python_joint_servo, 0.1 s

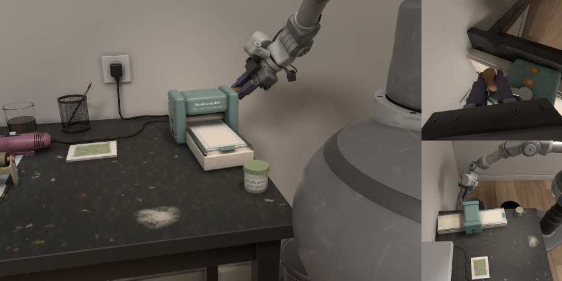R joints 10 83 4 46 -119 -41 18, 778 32 109, 48 56 -68, -78 -8 -61, 21. Torso joints 215. Camera -283 313 379, 92 -17 -36, -19 -98 -1
arm.servo_j([0.174, 1.455, 0.078, 0.808, -2.076, -0.716, 0.318])
arm.gripper.move(0.021)
torso.move(0.215)

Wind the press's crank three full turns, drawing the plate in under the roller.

arm.servo_j([0.178, 1.572, 0.099, 0.717, -2.072, -0.693, 0.284])
arm.gripper.move(0.019)
